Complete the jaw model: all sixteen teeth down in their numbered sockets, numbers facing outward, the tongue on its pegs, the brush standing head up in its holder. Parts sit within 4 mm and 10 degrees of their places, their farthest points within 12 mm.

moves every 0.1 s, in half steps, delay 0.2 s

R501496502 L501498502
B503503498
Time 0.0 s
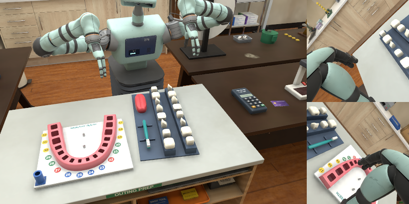C535 R441620480500600500535500406081t513490603i518589604m503590605e367609516 L539609508500600500464500593081t513510603i518411604m503410605e588587573

B512512494
B523523488
R514500497 B532532484
L516504496 B536536481
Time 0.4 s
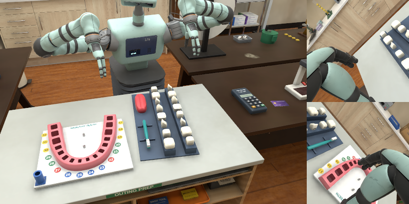C535 R442620479501600500534500406081t513490603i518589604m503590605e369609515 L540608506501600500466500594081t513510603i518411604m503410605e591587571

B537537481
R494494507 B533533483
B525525487
B514514492
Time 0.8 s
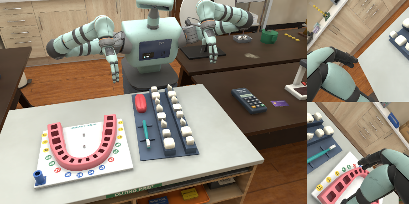C535 R457621469500600501529501404081t513490603i518589604m503590605e383609511 L557610491499600500471499596081t513510603i518411604m503410605e608587555

hold
hold
hold
hold
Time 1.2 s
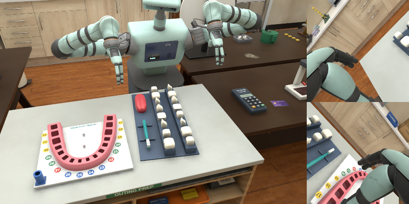C535 R460620468500600500527500404081t513490603i518589604m503590605e389609510 L561609487500600500473500596081t513510603i518411604m503410605e615587547

hold
hold
hold
hold
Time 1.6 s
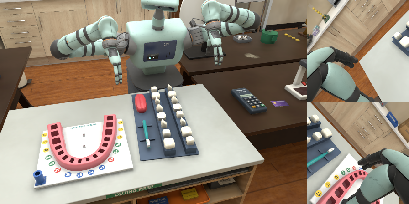C535 R460621467500600500527500404081t513490603i518589604m503590605e389609509 L560609487500600500473500596081t513510603i518411604m503410605e615587547

hold
hold
hold
R504498501499502496500
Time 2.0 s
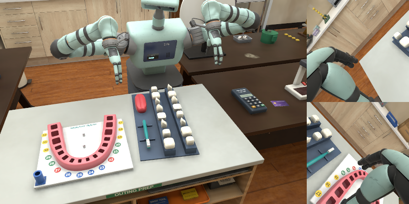C535 R460620468500600500527500404081t513490603i518589604m503590605e389609510 L560609487500600500473500596081t513510603i518411604m503410605e615587547

R508500497498506490500
R511502494496510484500e497504503
R516502490496514478500e494502507
R522502484493518470500e492504507
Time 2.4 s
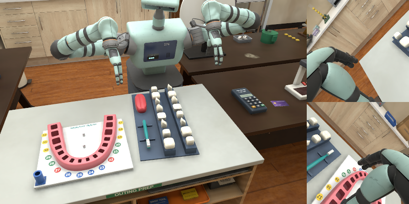C535 R461621467505600499524498403081t513490603i518589604m503590605e389610510 L560609487500600500473500596081t513510603i518411604m503410605e615587547

R526498478490518465500e491504510
R526490471486518461500e488500515
R524478461477518455500e489498517
R519460453466516455500e486496520
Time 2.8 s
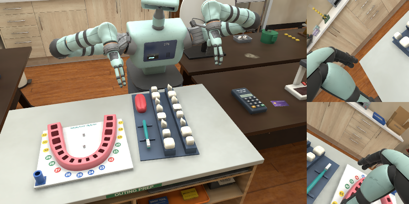C535 R467621462528596491509488401081t513490603i518589604m503590605e387609512 L560609487500600500473500596081t513510603i518411604m503410605e615587547

R513440453455510459500e489490521
R509426461449502465500e490486521
R512422474447494471500e490486521
R516424492447484477500e492486520
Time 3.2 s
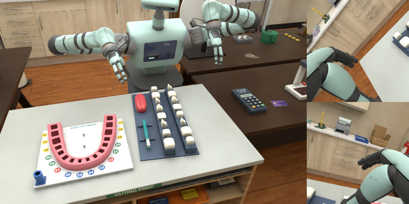C535 R471611450554576464492462408081t513490603i518589604m503590605e384607517 L560609487500600500473500596081t513510603i518411604m503410605e615587547

R523436511448472487500e493484522
R527452528452462498500e494480524
R532478546460456508500e494480524
R531506557471452519500
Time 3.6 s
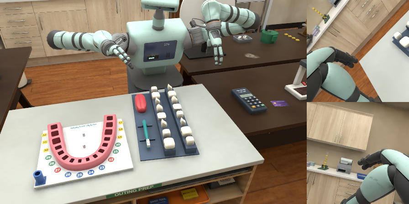C535 R476596449570550450498431428081t513490603i518589604m503590605e382603523 L560609487500600500473500596081t513510603i518411604m503410605e615587547

R525534561482452532500
R511560560490456542500
R495578557498460548500e498480524
R476592551507468555500e498480524
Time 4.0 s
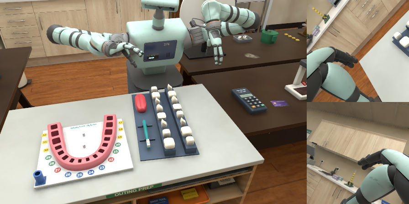C535 R482600461576556467535422448081t513490603i518589604m503590605e381598529 L560609487500600500473500596081t513510603i518411604m503410605e615587547

R458598543511476560500e499482522
R445594535513484559500e501484519
R434586528517492558500e502486516
R428572520515500554500e500490513
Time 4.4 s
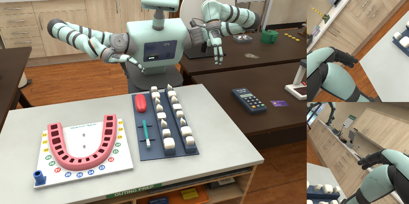C535 R476622472552584485573447456081t513490603i518589604m503590605e381593534 L560609487500600500473500596081t513510603i518411604m503410605e615587547

R431560515513504548500
R438544512513504540500
R447532511510506533500e501496504
R460520508505506526500e499500503
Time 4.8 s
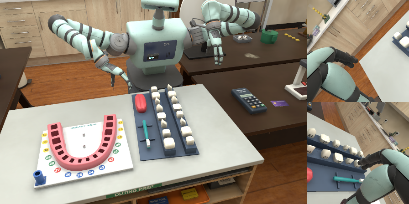C535 R459639476516599496586484452081t513490603i518589604m503590605e381590539 L560609487500600500473500596081t513510603i518411604m503410605e615587547

R474510505504504516500e499502498
R487504505
R497498503
hold
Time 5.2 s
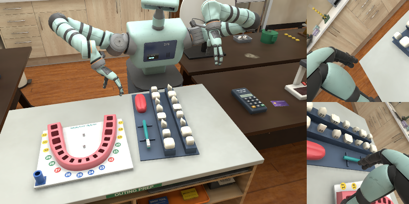C535 R451644477501600500586499449081t513490603i518589604m503590605e381588540 L560609487500600500473500596081t513510603i518411604m503410605e615587547

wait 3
R501496504
R502494506
hold
hold
R499496503
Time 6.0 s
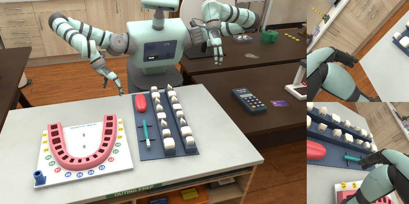C535 R451644477501600500586500449081t513490603i518589604m503590605e381588541 L560609487500600500473500596081t513510603i518411604m503410605e615587547

hold
R499496503499500503500 L504498505
L509496507
L523496517
